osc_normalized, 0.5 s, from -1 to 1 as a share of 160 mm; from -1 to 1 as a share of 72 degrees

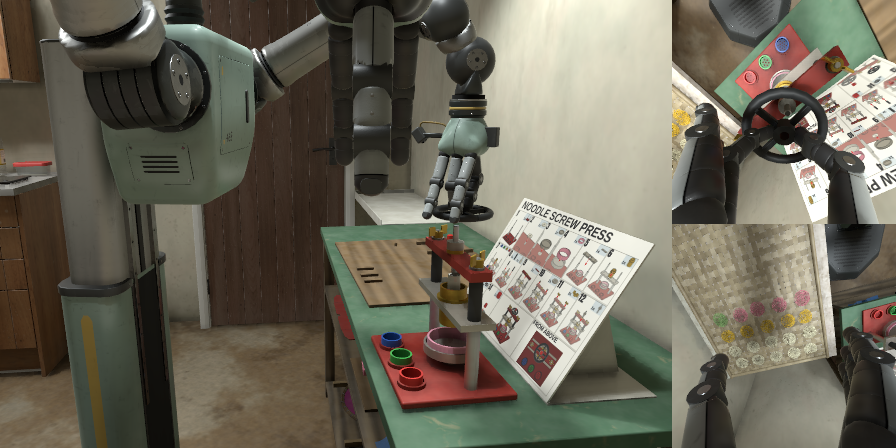R 376 -546 439, 0 0 -100, 0 100 0, 126, tips 0 -75 145, 23 74 147, 0 74 147, -23 74 147. L 529 -41 309, 0 1 -100, 56 83 0, 18, tips 0 19 144, 23 -83 144, 0 -17 146, -23 -80 145. Base. Camera 377 -894 469, -7 97 -22, 100 7 -1

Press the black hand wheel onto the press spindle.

[0.000, 0.000, 0.000, 0.000, 0.000, 0.000, -1.00, 0.000, 0.000, 0.000, 0.000, 0.000, 0.000, 0.000, 0.000, 0.000, 0.000, 0.000, 0.000, -0.031, 0.041, -0.039, -0.008, 0.008, -0.070, 0.95, 0.000, 0.000, 0.000, 0.000, 0.000, 0.000, 0.000, 0.000, 0.000, 0.000, 0.000, 0.000, 0.000, 0.000, 0.000]
